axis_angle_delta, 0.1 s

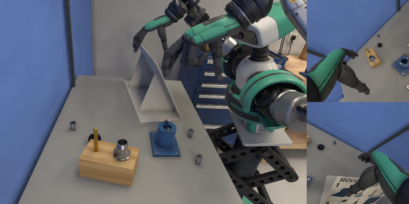R 494 52 1151, 0 0 -100, 100 0 0, 96, tips 15 -12 123, 21 106 124, 4 106 125, -13 107 122, -28 104 102. L 371 393 1215, 0 0 -100, -100 0 0, 96, tips 15 12 123, 23 -106 124, 6 -106 125, -10 -39 71, -22 -38 64. Base. Camera 438 857 1392, 2 -87 -50, -99 -9 11

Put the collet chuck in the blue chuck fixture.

right position: 0.0 0.0 0.0
left position: 0.0 0.1 -0.1; thumb: 0.0 0.0 0.0; index: -0.1 0.0 0.0; middle: 0.0 0.0 0.0; ring: 0.0 0.0 -0.2; little: 0.0 -0.1 -0.3
